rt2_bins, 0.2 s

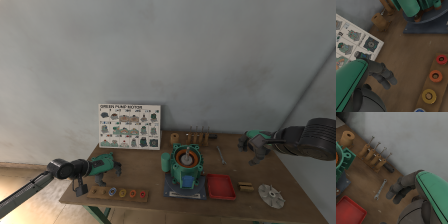R 400 -238 318, 1 -1 -100, 99 13 0, 39, tips 15 20 124, 24 74 126, 6 73 125, -10 40 66, -21 39 59. L 358 299 128, 1 -1 -100, -81 58 -1, 49, tips 15 -15 124, 24 -79 125, 7 -79 125, -10 -40 66, -22 -39 60. Base. Camera 98 10 691, 82 9 -57, 11 -99 0

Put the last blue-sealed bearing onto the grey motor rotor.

0 128 128 128 128 128 128 152 128 128 128 128 128 128 128 128 128 128 128 128 128 128 128 124 136 106 128 128 123 124 128 128 128 128 128 128 128 128 128 128 128 128 128 128 128 128 128 128
